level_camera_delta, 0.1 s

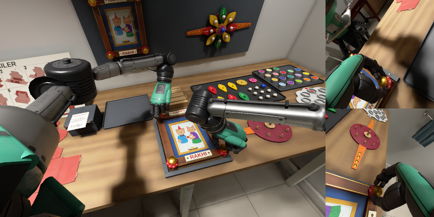R 174 419 260, 1 100 0, 100 -1 -2, 24, tips 15 25 125, 25 63 125, 6 66 125, -10 43 56, -22 42 51. L -48 419 431, 0 100 0, 31 0 95, 25, tips 15 -25 124, 24 -65 126, 6 -64 125, -10 -43 56, -22 -42 51. Base. Head 30 35. Camera 479, -5 67 74, 100 7 0

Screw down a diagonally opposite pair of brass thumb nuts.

R500501501500449500514t500493500i499508500m500506500r500498505l500498504 L500500499500449500512t500504500i500493500m500493500r500502505l500502504 B500500500 E500500
